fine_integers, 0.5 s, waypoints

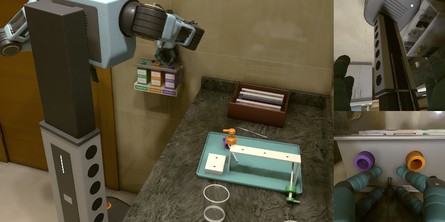R 528 35 943, 12 4 -99, -30 95 0, 20, tips 19 -18 131, 19 18 131, -19 18 131, -19 -19 131. L 155 229 924, -41 -39 -82, 54 -83 13, 112, tips 19 66 131, 19 -66 131, -19 -66 131, -19 66 131. Base. Camera -816 -959 1644, 69 51 -51, 60 -80 1
52772,3495,94273,-4646,29790,264,2036,1876,-1840,13104,1857,1816,13105,-1857,1781,13132,-1857,-1857,13080,15549,22921,92392,26606,7328,-7529,11170,1857,6610,13104,1857,-6609,13104,-1857,-6608,13104,-1857,6613,13101,0,0,0

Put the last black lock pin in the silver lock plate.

52772,3495,94073,-4749,29855,369,1676,1876,-1681,13104,1857,1685,13160,-1857,1800,13216,-1857,-1868,13074,15600,22846,92407,26609,7330,-7528,11170,1857,6610,13104,1857,-6609,13104,-1857,-6609,13104,-1857,6613,13101,5,7,2
